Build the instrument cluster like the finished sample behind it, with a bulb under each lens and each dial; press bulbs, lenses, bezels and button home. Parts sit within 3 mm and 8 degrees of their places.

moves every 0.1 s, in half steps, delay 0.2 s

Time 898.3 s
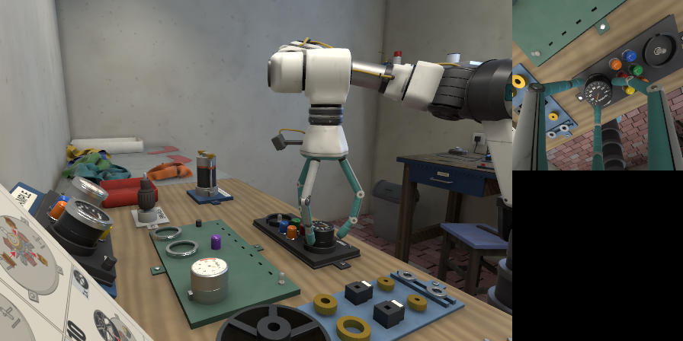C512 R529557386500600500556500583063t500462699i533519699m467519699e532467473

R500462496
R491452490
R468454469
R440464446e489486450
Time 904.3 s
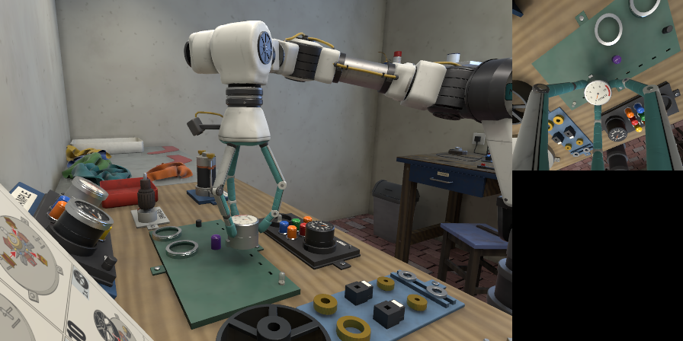C512 R496550380499600499556501583047t500471699i526516699m475515699e530468466

R551492611
R551496611
R549498610
R544500595
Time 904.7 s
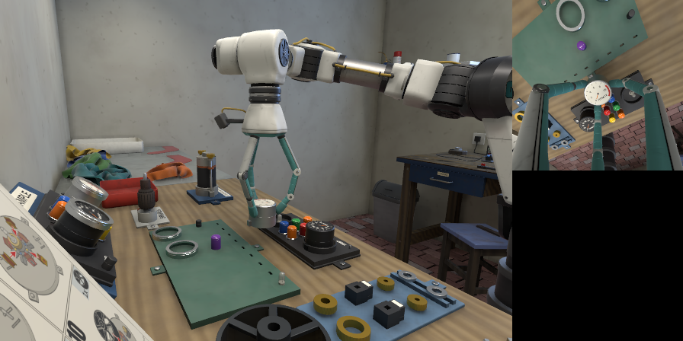C512 R504548399499600499556501583047t500471699i526516699m475515699e537467485

R537502577
R524506550
R516510529
R508510512
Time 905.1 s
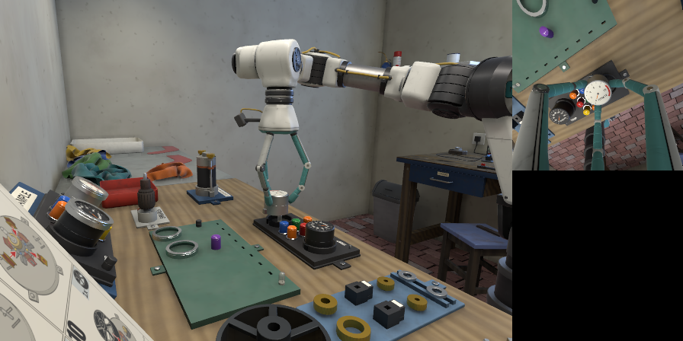C512 R512549416500600499556501583047t500471699i526516699m475515699e545470499

R505508504
R503504499
hold
R503498497500502500500
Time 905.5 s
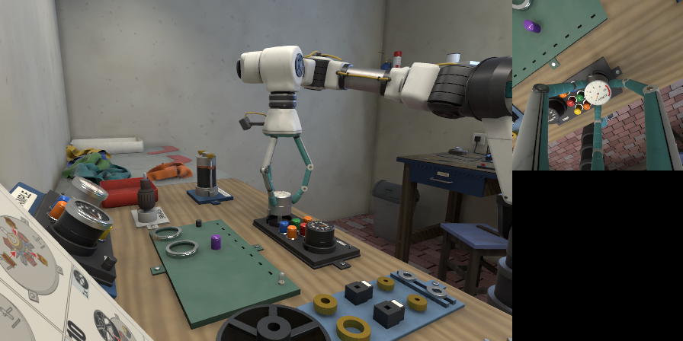C512 R513551418500600500556500583047t500471699i526516699m475515699e546472500

Ri476484492m524486492
hold
R503498499
R501504498
